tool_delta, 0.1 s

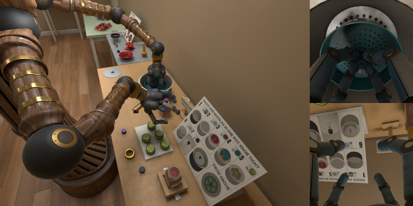R 99 607 581, 76 64 8, 38 -54 76, 100, tips 0 -60 179, 59 0 179, 0 60 179, -60 0 179. L 31 704 933, 0 100 0, 83 0 56, 16, tips 0 18 177, 19 0 177, 0 -17 176, -17 0 177. Base. Camera 804, 2 69 73, 100 -3 0

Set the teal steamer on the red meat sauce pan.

R500500500500500500501t500500500i500500500m500500500r500500500 L500500499500500500501t500501500i501500500m500499500r499500500 B500500500
